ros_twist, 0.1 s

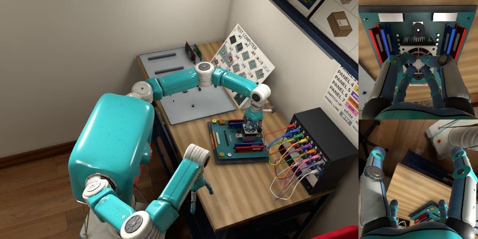R 367 -176 242, 0 -1 -100, -24 97 -1, 126, tips 0 -73 123, 72 0 123, 0 72 123, -72 0 123. L 585 318 115, 1 -1 -100, 88 -48 1, 15, tips 0 15 122, 14 0 123, 0 -14 123, -15 0 123. Base. Camera 388 -826 1326, -9 67 -73, 98 19 5

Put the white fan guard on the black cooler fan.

right_twist: {linear: {x: 0.000, y: 0.000, z: 0.000}, angular: {x: 0.00, y: 0.00, z: 0.00}}
right_gripper: {position: 0.126}
right_thumb: {thumb_x: 0.000, thumb_y: 0.000, thumb_z: 0.000}
right_index: {index_x: 0.000, index_y: 0.000, index_z: 0.000}
right_middle: {middle_x: 0.000, middle_y: 0.000, middle_z: 0.000}
right_ring: {ring_x: 0.000, ring_y: 0.000, ring_z: 0.000}
left_twist: {linear: {x: 0.000, y: 0.000, z: 0.000}, angular: {x: 0.00, y: 0.00, z: 0.00}}
left_gripper: {position: 0.001}
left_thumb: {thumb_x: 0.000, thumb_y: 0.000, thumb_z: 0.000}
left_index: {index_x: 0.000, index_y: 0.000, index_z: 0.000}
left_middle: {middle_x: 0.000, middle_y: 0.000, middle_z: 0.000}
left_ring: {ring_x: 0.000, ring_y: 0.000, ring_z: 0.000}
cmd_vel: {linear: {x: 0.000, y: 0.000}, angular: {z: 0.00}}
